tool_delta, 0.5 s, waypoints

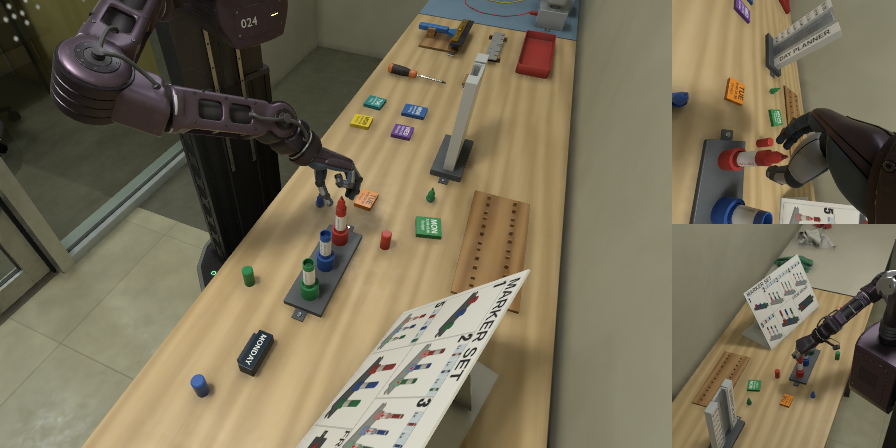R 18 560 601, 19 93 -31, 89 -3 45, 30, tips 12 17 104, 20 60 105, 6 61 105, -8 35 49, -18 34 45. Base. Camera 695, 1 73 69, 100 -2 0

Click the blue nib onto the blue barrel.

R566494481488497470505t500498500i500503500m500502500r500500504l501499503 B500500500
